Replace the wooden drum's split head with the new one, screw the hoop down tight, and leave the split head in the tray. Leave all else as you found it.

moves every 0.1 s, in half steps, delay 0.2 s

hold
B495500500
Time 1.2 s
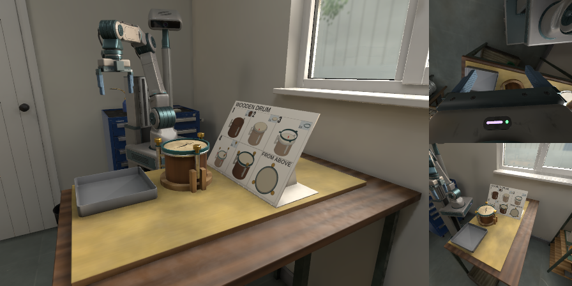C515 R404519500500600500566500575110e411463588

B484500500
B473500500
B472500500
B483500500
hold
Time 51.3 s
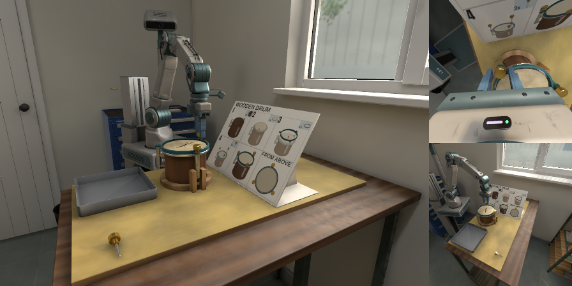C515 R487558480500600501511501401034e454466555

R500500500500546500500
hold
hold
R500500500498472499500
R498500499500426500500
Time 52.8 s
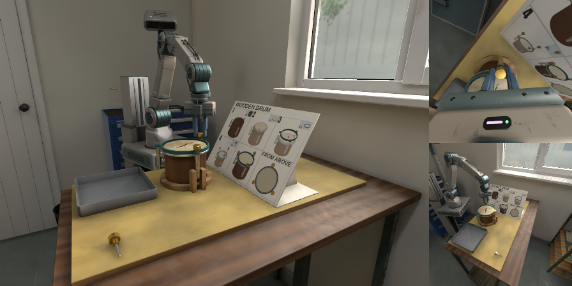C515 R487558480500600500599500514024e448466552

R498500499500378500500
R500500500500378500500
R500500500500378500500
R500500500500380500500
R500500500499380502500
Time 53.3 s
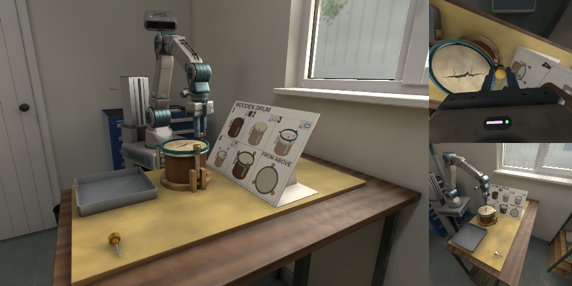C515 R487558480500600500541500591024e445465550

R500500500499378502500
R500500500500378500500
R500500500500378500500
R500500500500406500500
R498500499500454500500
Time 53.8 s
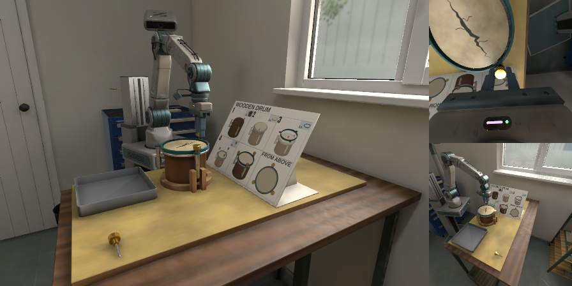C515 R487558480500600500435500576024e442465548

hold
hold
hold
hold
R500500500500500500510
hold
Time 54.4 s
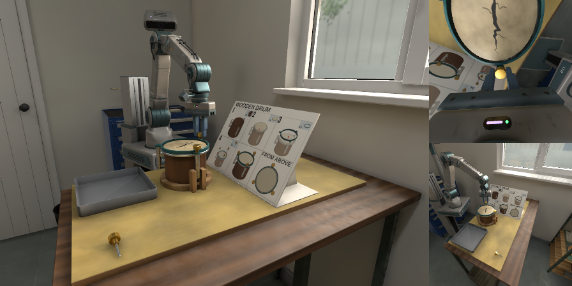C515 R487558480500600500415500552027e442465548

hold
hold
R500500500500526500500
R500500500500574500500
R500500500500608500500
R500500500500620500500
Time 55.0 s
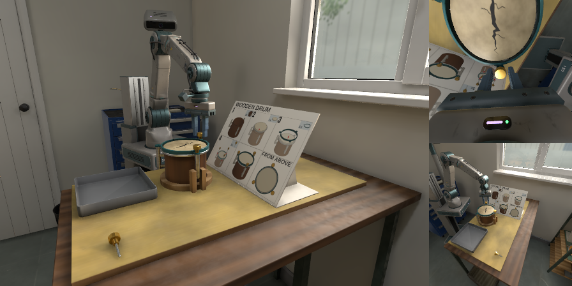C515 R487558480500600500430500571034e442465548

R500500500500622500500
R500498500500622500500
R500498500500620500500
R500500500500620500500
R500500500500622500500
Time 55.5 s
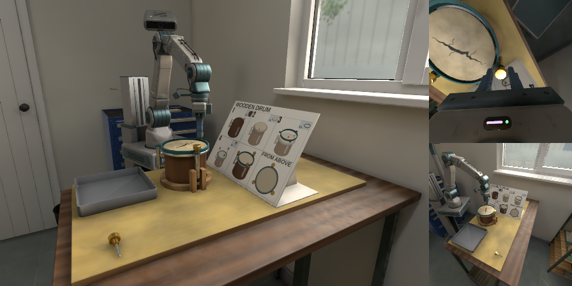C515 R487558480500600500523500597034e445465550

R500500500498622499500
R500500500498622499500
R500500500501620498500
R500500500501620498500
R500500500500622500500
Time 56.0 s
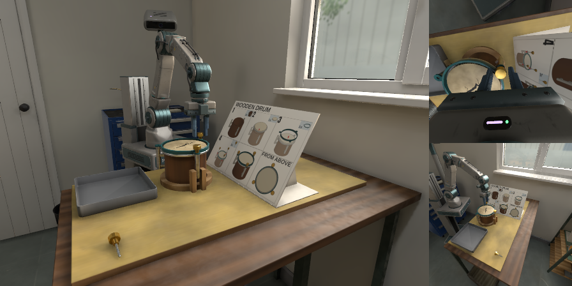C515 R487558480500600500598500521034e448466552

R500500500500622500500
R500500500500620500500
R500500500500620500500
R500500500500622500500
R500500500500622500500
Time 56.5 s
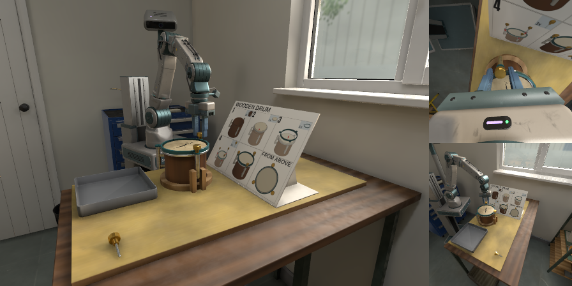C515 R487558480500600500562500421034e451466553

R500500500500620500500e521504513
R500500500500594500479
R502500501500546500500
hold
hold
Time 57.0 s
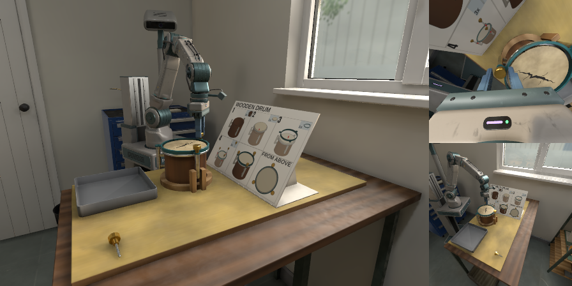C515 R487558480500600501469501405025e455467555

R498500499500474500500
R498500499500426500500
R498500499500392500500
R498500499500380500500
R498500499500378500500
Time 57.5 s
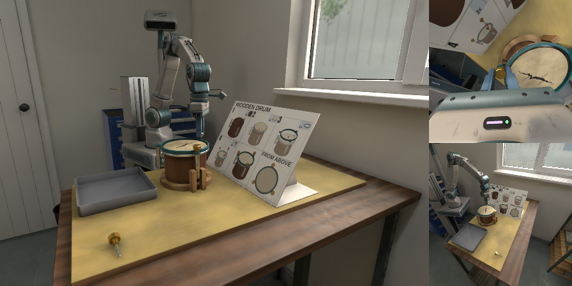C515 R487558480500600501503501400024e453466554

R498500499500378500500
R498500499500380500500
R500500500500380500500
R500500500500378500500
R500500500500378500500
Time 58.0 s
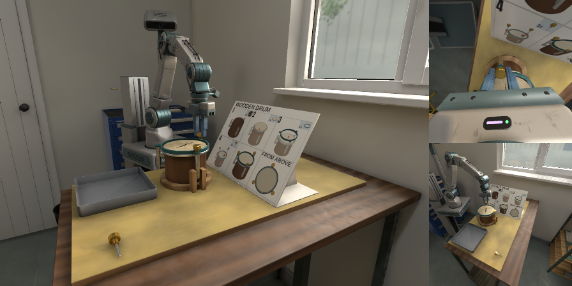C515 R487558480500600500595500469024e449466553

R500500500500378500500
R499500497500378500500
R499500497500380500500
R501500498500380500500
R500500500499378502500
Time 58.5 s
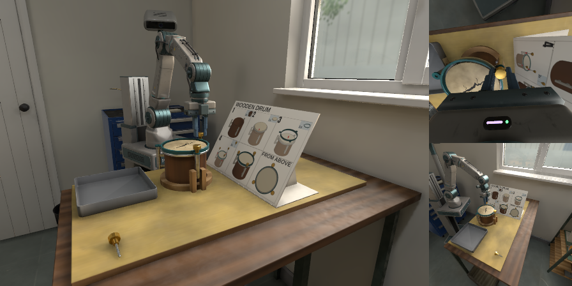C515 R487558480500600500569500573024e446465551

R500500500499378502500
R500500500500380500500
R500500500500380500500
R500500500500378500500
R500500500499378502500
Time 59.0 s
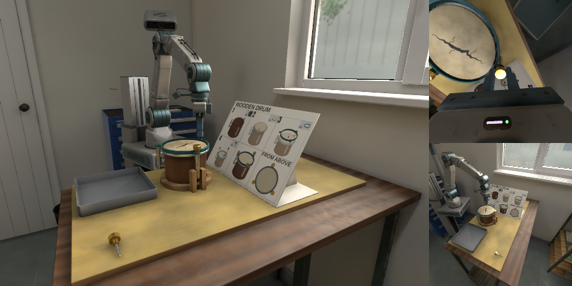C515 R487557480500600500475500597024e443465549

R500500500499406502500
R500500500500454500500
hold
hold
R500500500502500501510
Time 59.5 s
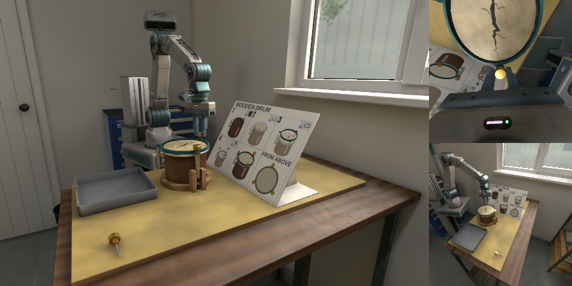C515 R487557480500600500415500552024e441465548

hold
R500500500500500500500
hold
R498498499500508500500
R500500500500550500500
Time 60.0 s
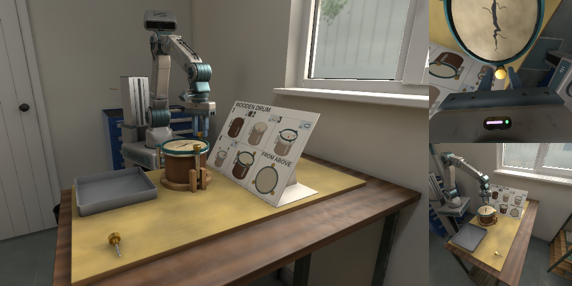C515 R487558480500600500415500552034e442465548

R500500500500594500500
R500500500500616500500
R500500500500622500500
R500500500500622500500
R500500500498620499500
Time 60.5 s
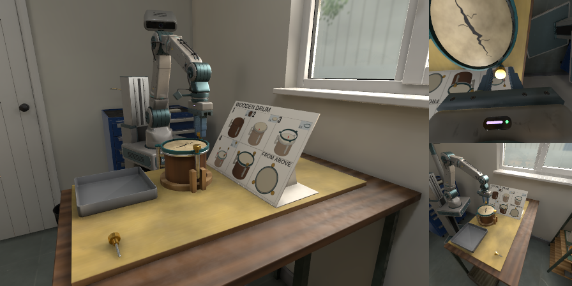C515 R487557480500600500467499595034e444465549

R500500500498620499500
R500500500500622500500
R500500500501622498500
R500500500500620500500
R500498500500620500500
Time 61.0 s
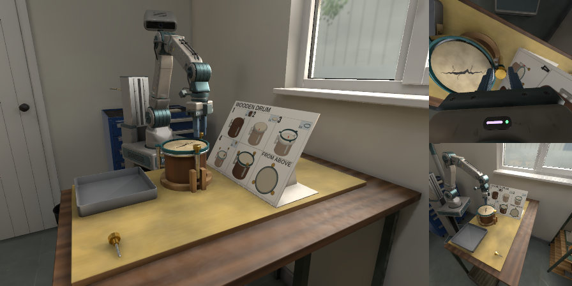C515 R487558480500600500579500562034e446465551

R502500501500622500500
R500500500500622500500
R500500500500620500500
R500500500498620499500
R500500500498622499500
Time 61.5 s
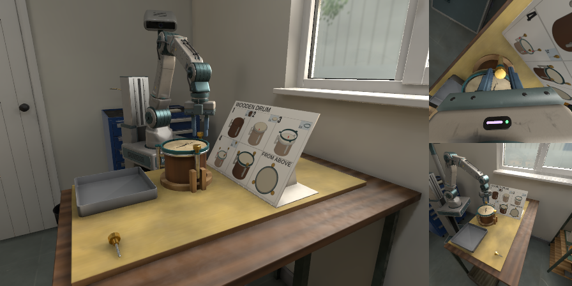C515 R487557480499600501594501466034e449466552

R499500502500622500500
R500500500501620498500
R500500500500620500500
R500500500500614500479e521504513
R500500500500572500500
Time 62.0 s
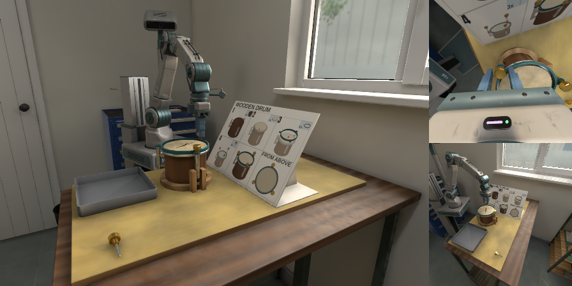C515 R487557480500600501499501400034e453466554

hold
R500500500500504500500
R500500500500492500500
R500500500500450500500
R500500500500404500500
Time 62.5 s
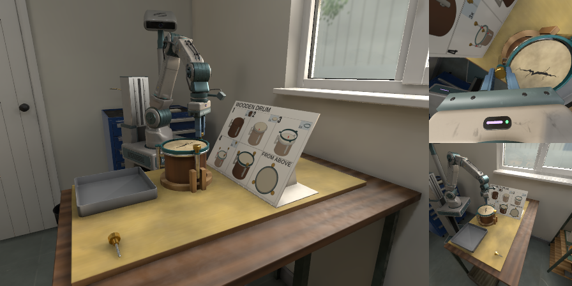C515 R487557480500600501470500405024e455467555

R500500500500382500500
R500500500500380500500
R500500500500380500500
R500500500500378500500
R500500500500378500500
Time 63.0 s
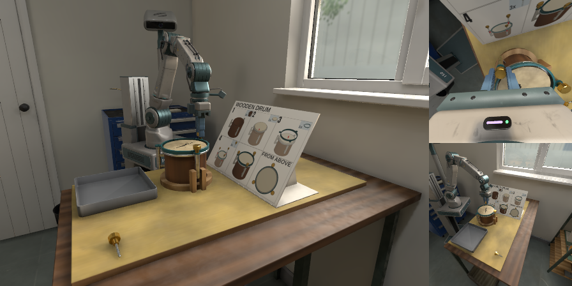C515 R487557480500600500555501417024e451466553

R500500500500380500500
R500500500500380500500
R500498500500378500500
R500498500500378500500
R500498500500378500500
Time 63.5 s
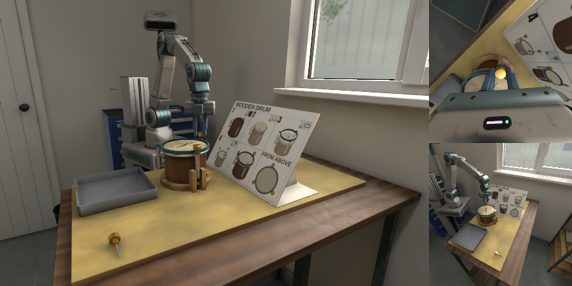C515 R487557480500600500599500514024e447466552

R498498499500378500500
R498498499499380502500
R498498499499380502500
R500498500499378502500
R500498500499378502500
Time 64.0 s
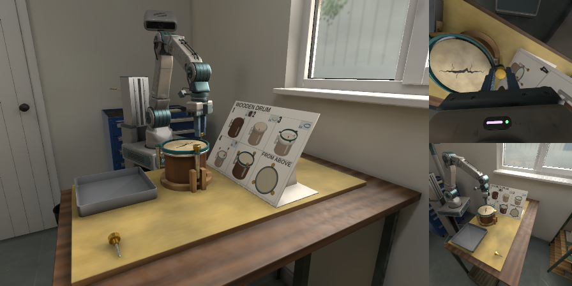C515 R487557480500600500530500595024e444465550

R500498500500380500500
R498498499500380500500
R498498499500386500500
R498498499500428500500
R500500500499474502500
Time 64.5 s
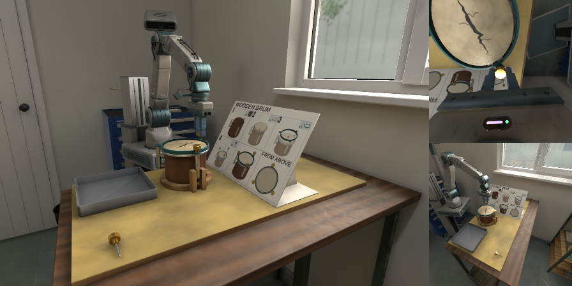C515 R487557480500600500428500569024e442465548

hold
R501500498500500500500
hold
hold
R500500500500500500510
hold
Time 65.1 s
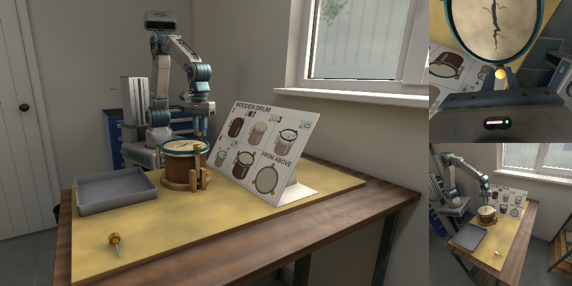C515 R487557480500600500415500552024e441465548

hold
hold
R500500500500508500500
R500500500500550500500
R500498500500596500500
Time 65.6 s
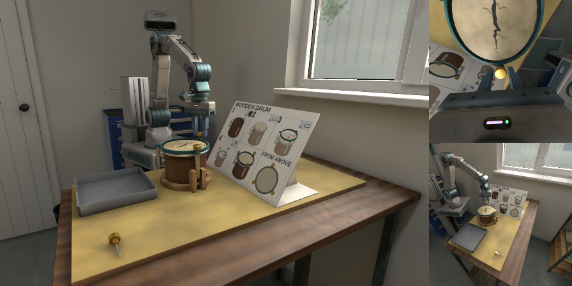C515 R487557480500600500416500554034e442465548

R500498500500616500500
R500500500500620500500
R500500500500622500500
R500500500500622500500
R500500500500620500500
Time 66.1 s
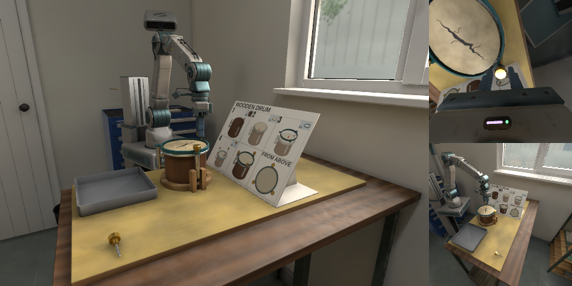C515 R487557480500600500501500600034e444465550

R500500500498620499500
R500500500498622499500
R500500500501622498500
R500500500501620498500
R500500500500620500500
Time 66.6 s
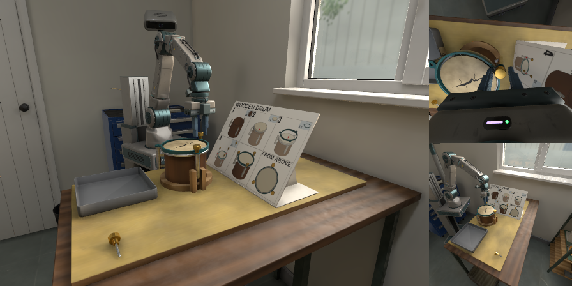C515 R487557480500600500595500532034e447466551

R499500502500622500500
R500500500500622500500
R500500500500620500500
R500500500500620500500
R500500500500622500500
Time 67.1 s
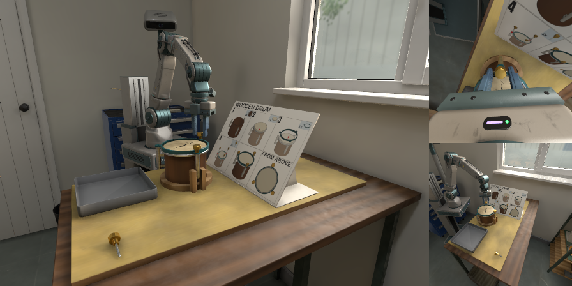C515 R487557480500600500578501437034e450466553

R500500500498622499500
R500500500498620499500
R500500500500612500479
R500500500500572500500
Re510502506
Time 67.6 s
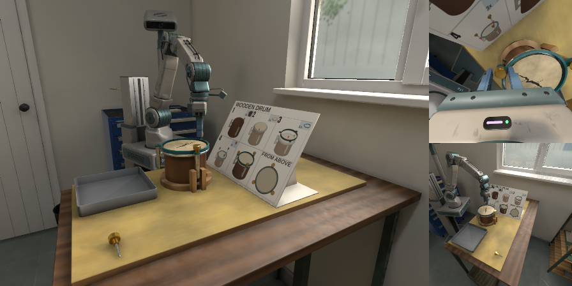C515 R487557480499600500472500404024e453466555

hold
R500500500500492500500
R500500500500450500500
R500500500500404500500
R500500500500382500500
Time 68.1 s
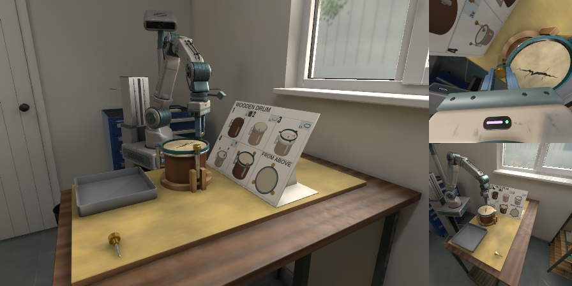C515 R487557480499600500482500402024e454467555

R500500500500380500500
R500500500500380500500
R500500500500380500500
R500500500500378500500
R500500500500378500500
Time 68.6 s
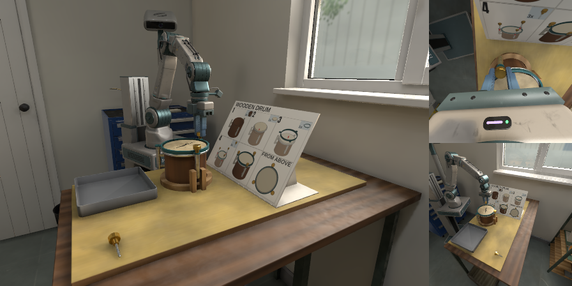C515 R487557480500600500586500449024e450466553

R500500500499378502500
R500500500499380502500
R500500500501380503500
R500500500501378503500
R500498500499378502500
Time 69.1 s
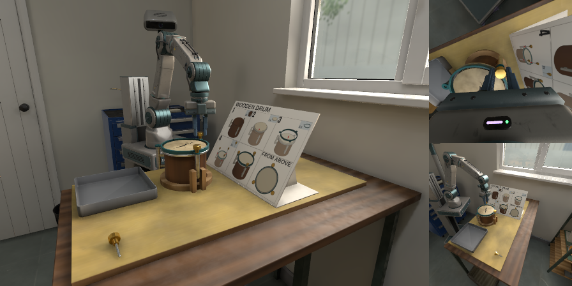C515 R487557480500600500583500555024e447466551

R500498500499378502500
R500498500499378502500
R498498499500380500500
R498498499500380500500
R498498499500378500500
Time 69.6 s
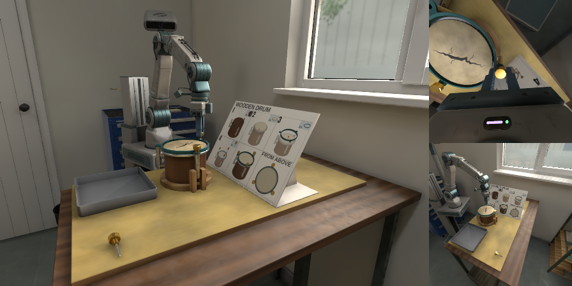C515 R487557480500600501497499600024e444465550

R500498500500378500500
R500500500500388500500
R501498498500430500500
R501500498500474500500
hold
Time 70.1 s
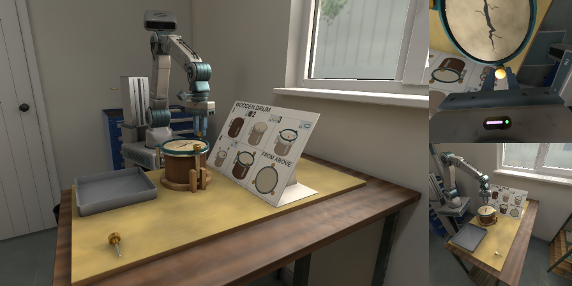C515 R487557480500600501416500554024e442465548

hold
R498500499500500500510
hold
hold
hold
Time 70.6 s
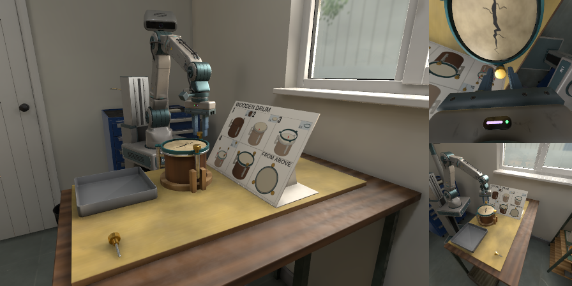C515 R487557480500600501415500552034e442465548

R500500500500508500500
R500500500500550500500
R500500500500594500500
R502498501500616500500
R500498500500620500500
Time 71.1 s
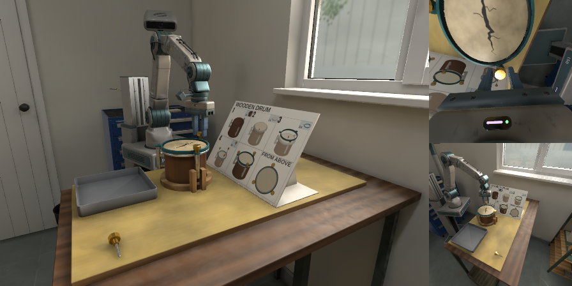C515 R487557480500600501438500579034e442465549

R500500500500620500500
R500500500500620500500
R500500500500620500500
R500500500500620500500
R500500500500622500500
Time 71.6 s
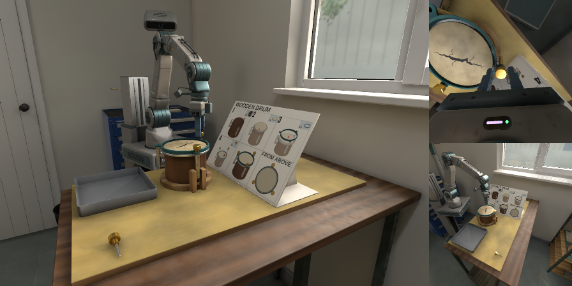C515 R487557480500600500543500590034e445465550

R500500500500622500500
R500500500500620500500
R499500502500620500500
R500500500500620500500
R500500500500620500500
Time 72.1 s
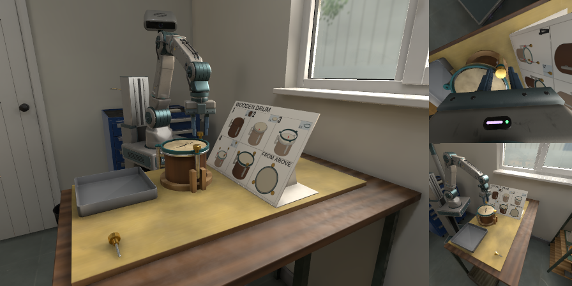C515 R487557480500600500600500501034e448466552

R502500501498620499500
R500500500498620499500
R500500500500620500500
R500500500500620500500
R500500500500620500500
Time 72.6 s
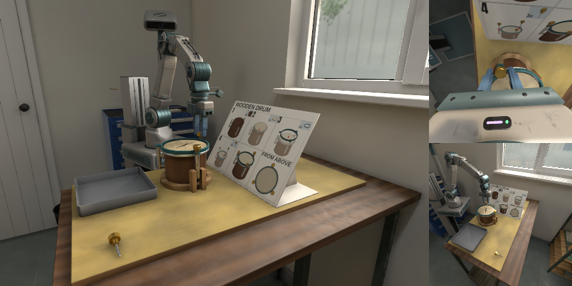C515 R487557480499600500534501406034e451466554

R499500502500612500479
R500500500500572500500
hold
R500500500498504499500
R500500500498492499500
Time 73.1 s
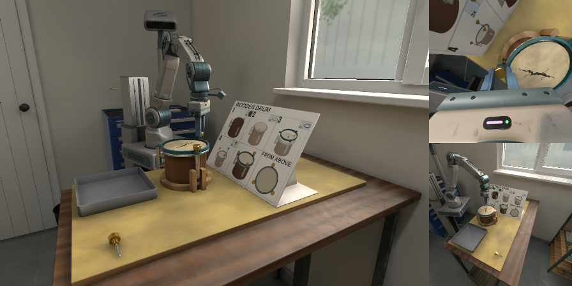C515 R487557480499600501470500405024e454467555

R500500500500450500500
R500500500500404500500
R500500500500384500500
R500500500500380500500
R500500500500380500500
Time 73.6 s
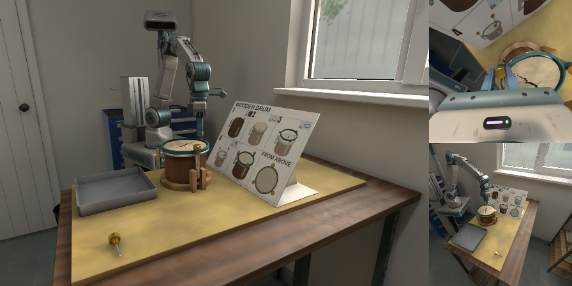C515 R487557480500600500527500404024e452466554

R500500500500380500500
R500500500500380500500
R500500500500378500500
R500498500500380500500
R499498502500380500500
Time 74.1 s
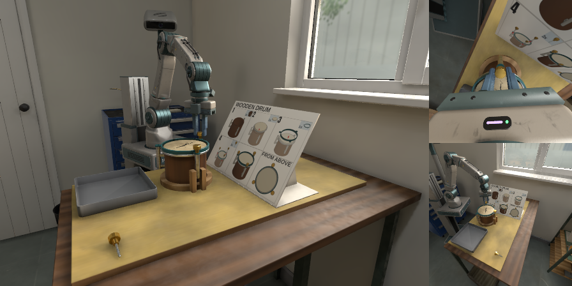C515 R487557480500600500598500482024e448466552

R499498502499380502500
R499498502499380502500
R498498499499380502500
R498498499499378502500
R498498499499378502500
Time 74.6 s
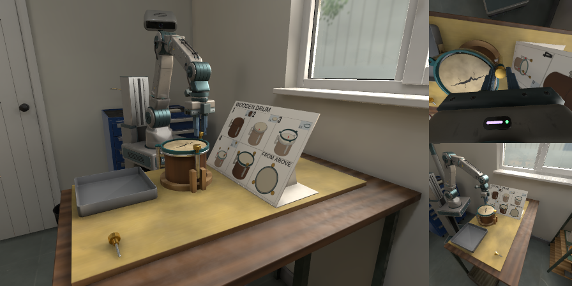C515 R487557480500600500550500586024e445465551

R498500499502380501500
R498500499502380501500
R498500499499380502500
R498500499497380501500
R498498499500388500500
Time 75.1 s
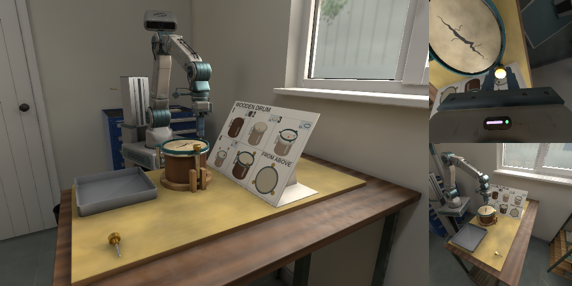C515 R487557480500600500444499583024e442465549

R499492497500430500500
R499488497500474500500
R500490500
hold
hold
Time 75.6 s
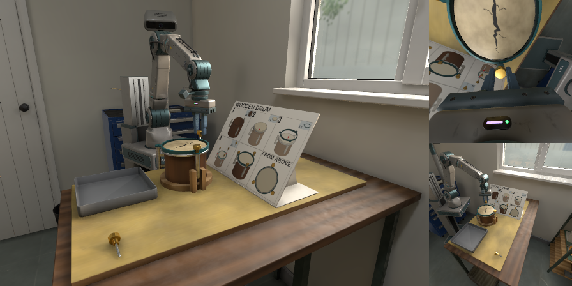C515 R487555480500600501415500552024e441465548

R500476500
R497450497500502500500
R493428480498516499500
R487420458496534499500
R483440439495562496500
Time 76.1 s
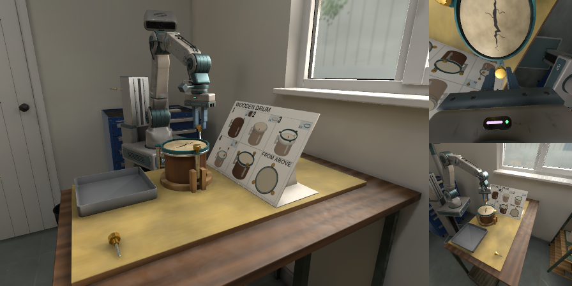C515 R486544477500600499419501559024e440465550

R480468427492586493500
R478490422490598487500
R479498423489600485500
R481504425490600481500
R481510425491600479500
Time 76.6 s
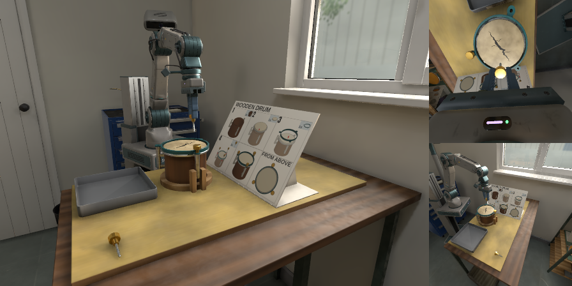C515 R481537457506599490488511599024e441467544

R481514425493600475500
R482516426492600471500
R482518428494598467500
R481520430496596466500
R482522428500596463500
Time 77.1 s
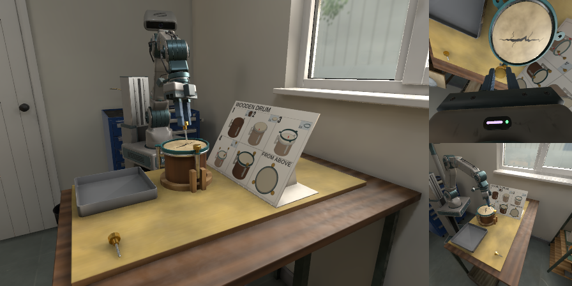C515 R476541440513596476568509573024e443470537

R484522429501594461500
R483524430502592458500e517522468
R483526430504592454500
R483528430504590452500
R482530432505590450500
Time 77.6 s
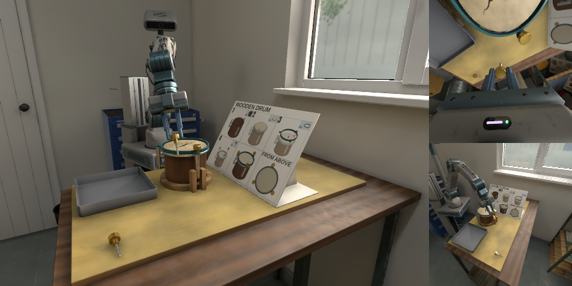C515 R471548420521590463597475495024e447476528

R482528432506588447500
R484528433508584443500
R482532432511582442500
R484532433512582438500
R485534436513580436500
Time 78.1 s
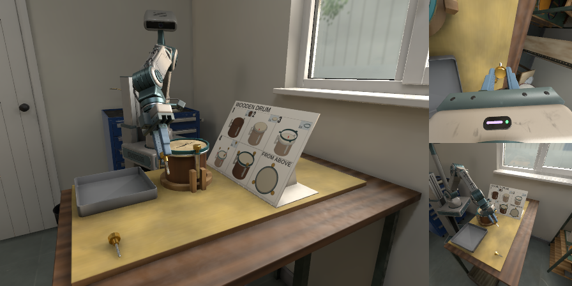C515 R466556402528582449542442430024e448485517

R482534437514576434500
R482536437517574431500
R484538438518572429500
R488544439520570428500
R487548441521568431500
